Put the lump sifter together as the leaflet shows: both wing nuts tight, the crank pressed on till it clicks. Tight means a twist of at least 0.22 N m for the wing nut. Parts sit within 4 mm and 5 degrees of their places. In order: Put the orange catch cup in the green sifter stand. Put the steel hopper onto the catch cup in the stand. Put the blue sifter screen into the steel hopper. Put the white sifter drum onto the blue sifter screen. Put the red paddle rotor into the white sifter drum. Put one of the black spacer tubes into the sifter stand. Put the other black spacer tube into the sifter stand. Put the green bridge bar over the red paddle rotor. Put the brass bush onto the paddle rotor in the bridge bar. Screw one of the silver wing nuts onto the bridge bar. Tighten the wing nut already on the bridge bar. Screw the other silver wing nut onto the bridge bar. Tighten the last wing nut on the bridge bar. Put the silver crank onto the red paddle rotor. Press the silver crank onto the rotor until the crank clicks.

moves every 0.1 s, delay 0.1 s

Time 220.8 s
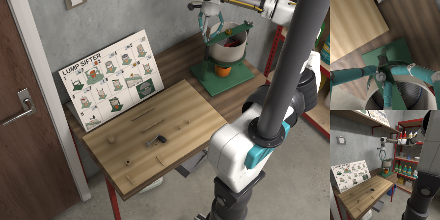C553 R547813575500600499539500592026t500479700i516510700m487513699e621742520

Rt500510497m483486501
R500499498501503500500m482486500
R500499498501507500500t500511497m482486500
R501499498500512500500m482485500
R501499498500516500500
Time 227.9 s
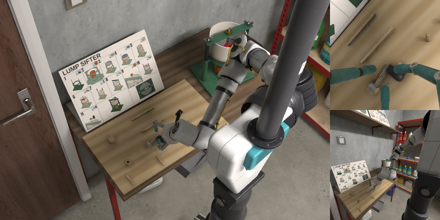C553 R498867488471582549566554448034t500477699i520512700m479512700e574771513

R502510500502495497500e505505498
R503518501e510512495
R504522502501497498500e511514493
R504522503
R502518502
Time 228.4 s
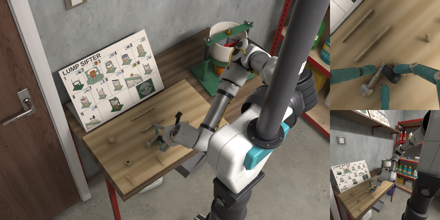C553 R499874489471582549570553452034t500477699i520512700m479512700e576774511

R501511501
hold
hold
hold
Rt500502500i497499500m503498500
R500500499t500508500i492496500m507496500
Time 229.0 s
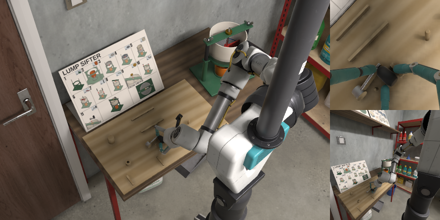C553 R499877490471582549570553452033t500477699i520511700m480512700e577775510

Rt500501500i498499500m502499500
Rt500505499i493496498m507496498
Rt500506498i489495496m511494496
Rt500507498
R500498498t500506498i488495496
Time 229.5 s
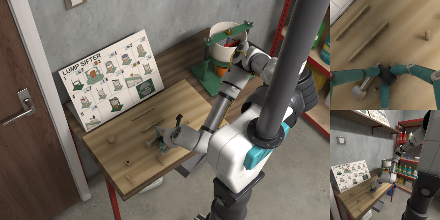C553 R499877490471582549570553452021t500484698i516508699m484508699e577776510

R500490498t500504499m511496497
R500481499
R500473499m513497497
R500469500500501500500t500500501i490499497m511498497
R502463503499505503500t500499500
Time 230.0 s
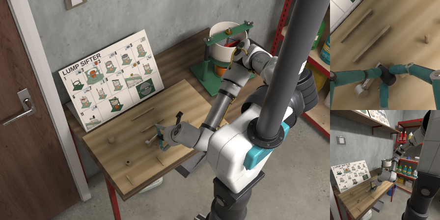C553 R499870489471582549570553452019t500487698i516506699m484508699e578773512

R506457508496511507500i489500497
R514454519493519512500t500502499i490497497m510496496
R522453531489527516500t500503499
R527455540487532519500
R529457543486534520500i489498497e568472509
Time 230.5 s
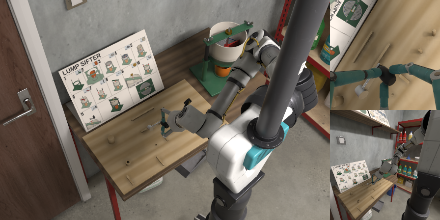C553 R505853498471583548545556430019t500487697i516505699m484507699e594766517

R529460542486535521500e565472504
R528461540486536521500
R526463538486536521500
R526464537486536520500m511496497
R525465536486536520500
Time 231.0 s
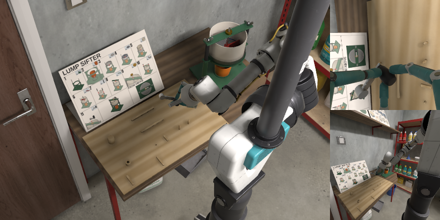C553 R516840513470584546494546412019t500487697i516506699m484507699e614757517

R525466536486536520500
R524467535486536520500t500501500
R524467535486536519500m511497497
R524467535485536519500
R524467535485536519500
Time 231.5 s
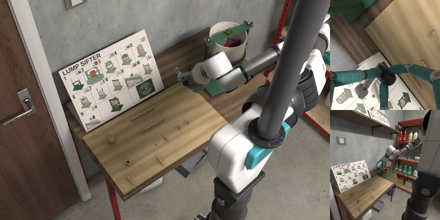C553 R527825530469584544436516425019t500487697i516506699m484507699e636744513

R524467535485536519500i488498497
R524467534485536519500
R524467535485536519500
R525467535485537519500
R525466537485537518500
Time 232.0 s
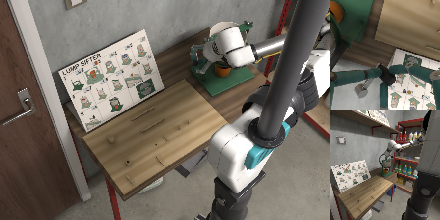C553 R536814543468585542409485461019t500487697i515506699m484507699e646735508

R526466538485537518500
R527466539485536518500
R528466540485537518500
R530466542485537517500
R531466544485536517500
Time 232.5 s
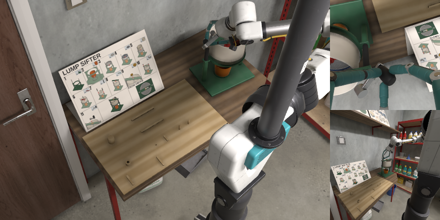C553 R548800561468586540412457522019t500487697i515506699m484507699e656725500

R530468544486533515500
R528474541487529514500
R523489532490524511500m512498497
R516505523492519508500
R509516512495512505500m512498496
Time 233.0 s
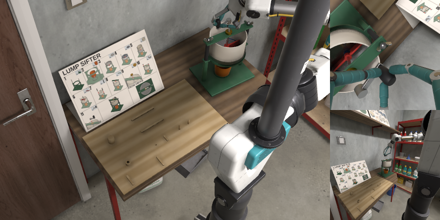C553 R559792576467587538438450560019t500487697i515506699m484507700e659723498

R504519505498507503500i489499497
R501514500
R500507498
hold
hold
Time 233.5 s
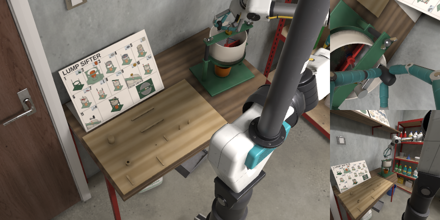C553 R560798578467586538443450565019t500487697i515506699m484507699e659723498

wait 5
R500498497
hold
hold
hold
R500498499499500500500i488498496m513499496
R500498499500500500500
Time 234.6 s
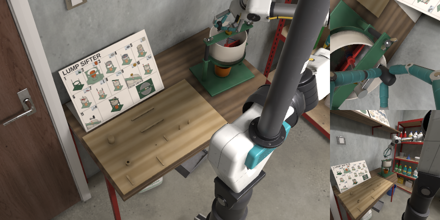C553 R560798578467586538443450565019t500487697i515506699m484508699e659723498

R500499498501500501500m512499497
R500500497503501502500
R500500497504501503500
R500499497505501504500m512498496
R501500497504501504500
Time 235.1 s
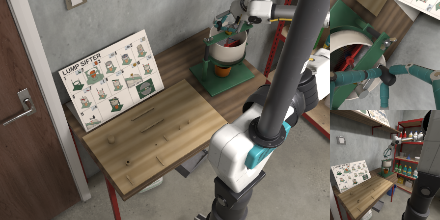C553 R560798578465585540445447564019t500487697i515506699m484508700e660723497

R501500497504501504500
R500500497504501504500i488499497
R500500497505501504500
R501500497505501504500
R501500496505501504500
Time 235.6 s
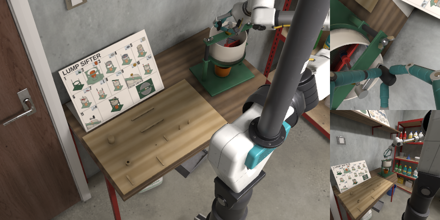C553 R560799578461580547449439561019t500487697i515506699m484508699e663721494

R500500497505501505500e507500493
R500500497504501505500
R500500497504501504500
R501500497504501503500
hold
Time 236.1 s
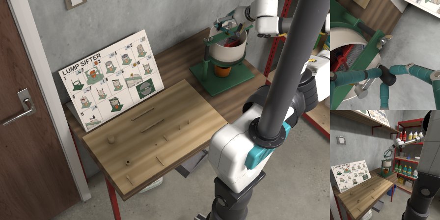C553 R560799578458574552454433558019t500487697i515506699m484508699e665721491

hold
R499498498501500501500
hold
hold
hold
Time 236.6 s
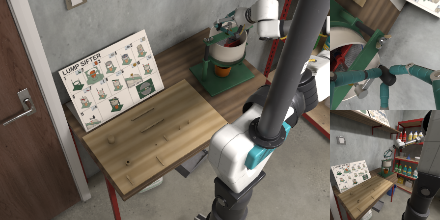C553 R560799578457573553455432557019t500487697i515506699m484508699e665721491

R500502497
R501505496500500501500
R501507496
R501508496
R500508497
R499508498
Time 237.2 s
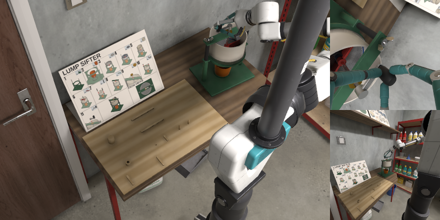C553 R560801577456573553455431557019t500487697i515506699m484508699e665721491

R499506498
hold
hold
hold
hold
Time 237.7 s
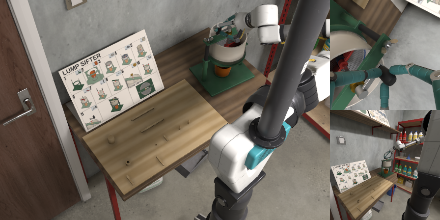C553 R560804577456573553455431557019t500487697i515506699m484508699e665721492

hold
R500496498i491499498m509498498
R501491497t499500500i498500499m502499499
R503481496t500499500i501500500m499500500
R505473494500498498500t500498500i501501500m499501500
R506475497500493495500t500497500i502501500m499502500
R505483500499487492500t500497500i502502500m499502500
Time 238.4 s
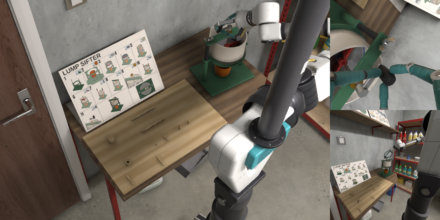C553 R561800576456573553455431557021t500486697i517506699m482508700e666720490

R504492504498482489500t500493501i504504500m497502500
R504496506498480488500t500493502m497502500
R504496506498479487500t500494502m498502500
R504496505498478487500t500497501i501502501
R504495505498478487500
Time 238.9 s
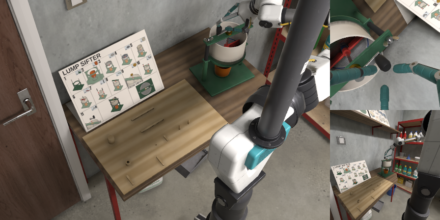C553 R563796578456581540432441544034t500477699i521511699m479512700e664719492

R503495505498478487500t500499500i500501500
R502496505498478487500
R502496506498478487500
R503496506498478486500
R503496506498478486500
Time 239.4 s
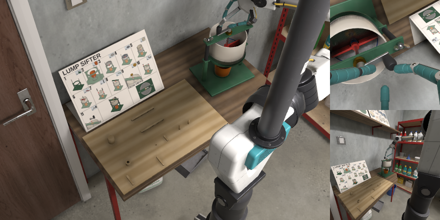C553 R565796580462589524413456521035t500476700i521512699m479512700e658723499

R503497506498478486500e478510521
R503499506498479487500e476508521
R503500506498479487500e474508521
R503503506498479487500e474508520
R503504506498478486500
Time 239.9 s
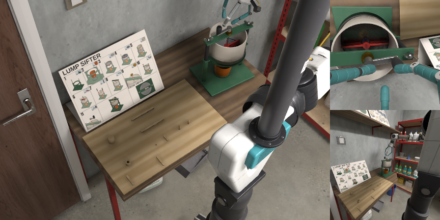C553 R567796582472595512404472497036t500476700i521512699m479512700e651726505

R503505506498478486500
R503505506498478486500
R503505506498479487500
R503505506499480488500
R503504505499482489500
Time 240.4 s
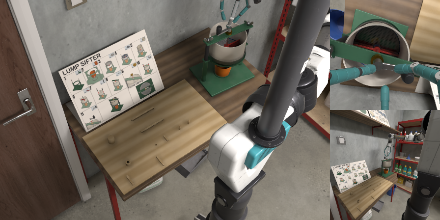C553 R570799585489599502407491465036t500476700i521512699m479512700e638730514

R502502503499486491500
R502501502499490493500
R501500500500494496500
hold
hold
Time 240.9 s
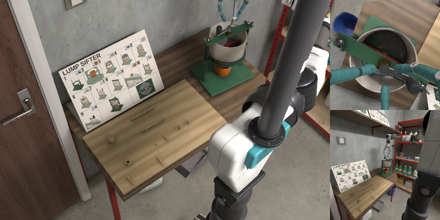C553 R571800586499600500414499450036t500476700i521512699m479512700e633731516

hold
hold
R499509498500497500500t500503500i498499500m503499500
R499519498500494500500t500504499i496498499m505497499
R499525498500494499500t500508498i491495497m510494497
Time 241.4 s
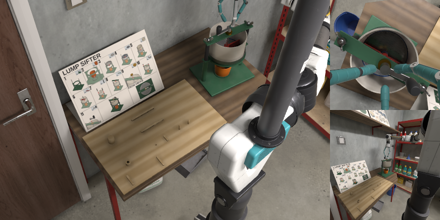C553 R571803586500600500415500447031t500478699i519511699m481511700e633732516

R499523499500496500500t500501500i499499500m501499500
R499515498t500498501m497502501
Ri504502502
R500501498
hold
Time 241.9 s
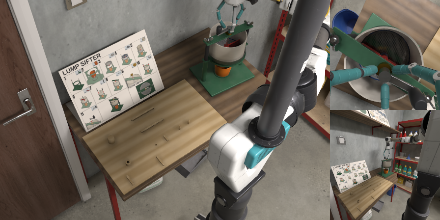C553 R571809586500600500417500444030t500479699i518510699m481511699e632733516

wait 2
Rt500503500i498499500m502499500
Rt500505500i496498500m504497500
Rt500505500
Rt500505500i496498500m504497500
Rt500505500i496498500m504498500
Rt500505500i496498500m504498500
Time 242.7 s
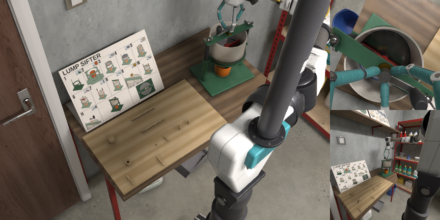C553 R571809586500600500417500444018t500485700i514508699m486508699e632733516

Rt500499500i500499500m505498500
Rt500507498i492495497m509495497
Rt500520492i477486489m523487489
Rt500532486i463479480m535480480
R500499498t500533485i460478478m538478478
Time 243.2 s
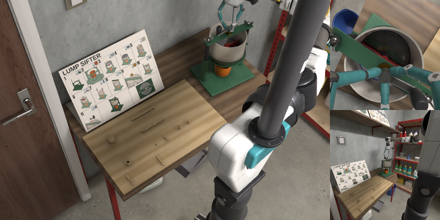C553 R571810586500600500417500444012t500488699i511507699m490506699e632733516

R499501498t500531486i461478478
R499504497
R499507497m537477478
R499508498
R499510498
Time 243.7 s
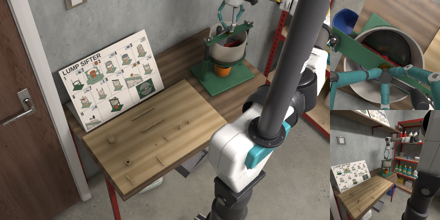C553 R571810586500600500417500444011t500488698i511506698m490506699e632734516

R499513498
R500514498
R500516498
hold
R500514497
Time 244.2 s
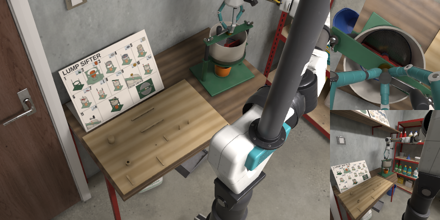C553 R571811587499600501417500444011t500488698i511506698m490505698e632734517

R500509497
R500504497
R500500498
R500496498
R500493498
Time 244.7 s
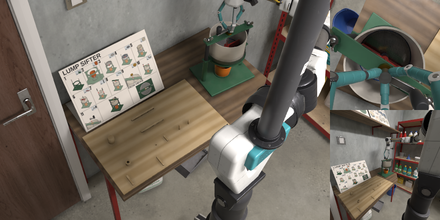C553 R571810586500600500417500444011t500488698i511506698m490506698e632734517

R500490497
R500489497
hold
hold
R499496498
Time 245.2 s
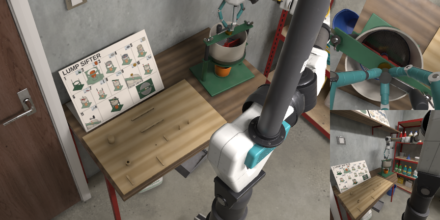C553 R571808586500600500417500444011t500488698i511506698m490506698e632733516

hold
hold
hold
R500502498t500528488i466480481m534481481
R500505498t500523491i472483486m528484486
R500506497t500519493i476485489m524487489
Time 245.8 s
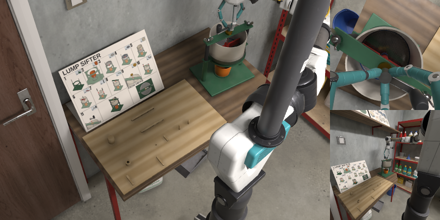C553 R571808586500600500417500444011t500488698i511506698m490506698e632733516

Rt500517494i479487491m521488491
Rt500515495i481489492m518490492
Rt500514496i482490493m517491493
Rt500513496i484491493m516491493
Ri485491494m515492494
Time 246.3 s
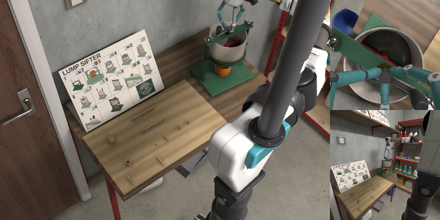C553 R571810586500600500417500444013t500487699i511506699m489506699e632734516

R499499498t500506498i492495497m508496497
Rt500501500i499500500m501500500e498498501
Rt500499500i501500500m499501500
Rt500499500i501501500m499501500
Rt500498500i501501500m498501500
Rt500498500i502502500m498501500
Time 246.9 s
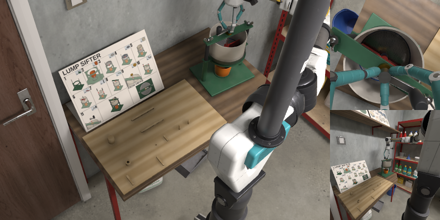C553 R571810586500600500417500444017t500484699i513507699m487507699e632733517

Rt500491500i507505500m492505500
Rt500490500i509505500m491506500
Ri507504500
hold
hold
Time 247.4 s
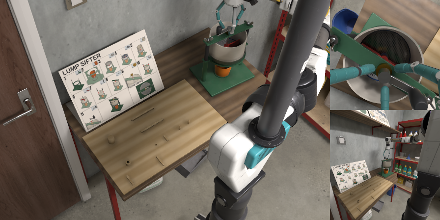C553 R571810586500600500417500444039t500473699i523513699m477513699e632733517

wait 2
R500498498
hold
R500497498
R500494498
R500488498
R500479498
R500468497
R501462488504500500500
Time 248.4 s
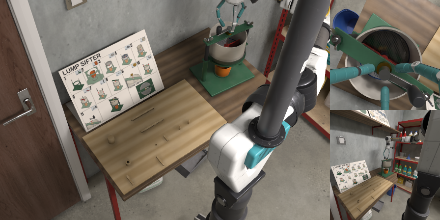C553 R571805586500600500417500444039t500473699i523513699m477513699e633732516

R503461473510500501500
R506466455517500502500
R509473441522500503500
R509480435523500503500
R508485436522499503500
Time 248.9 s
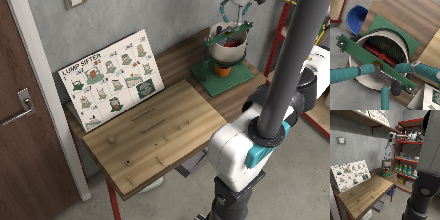C553 R573792572498597523417511446039t500473699i523513699m477513699e652725505

R505488445518499503500
R503491457514499503500
R502493471
R500497484504500501500
R500498493
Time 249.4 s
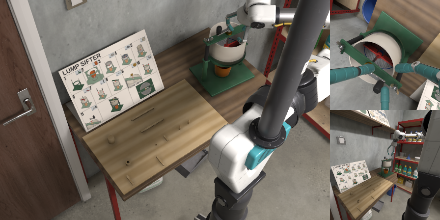C553 R575789557495591541417519448039t500473699i523513699m477513699e663720494

hold
hold
hold
hold
hold
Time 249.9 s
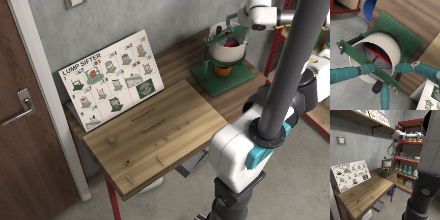C553 R575789556495591541417519448039t500473699i523513699m477513699e663720493

hold
hold
hold
hold
hold
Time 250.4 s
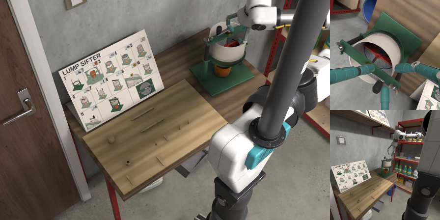C553 R575789557495591541417519448039t500473699i523513699m477513699e663720493

done
